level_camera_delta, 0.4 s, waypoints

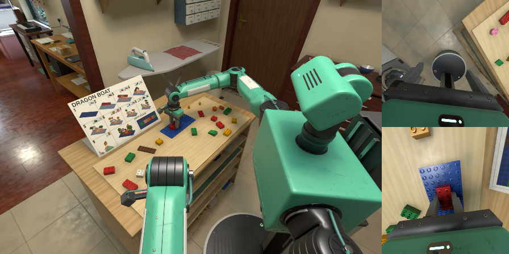R -77 755 907, 1 100 0, -78 1 63, 30. L -36 540 243, 0 100 0, 0 0 100, 110. Base. Camera 792, 2 65 76, 100 -3 0

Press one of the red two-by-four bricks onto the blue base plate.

R502501500500500501490 L501500500500501500500 B500500500
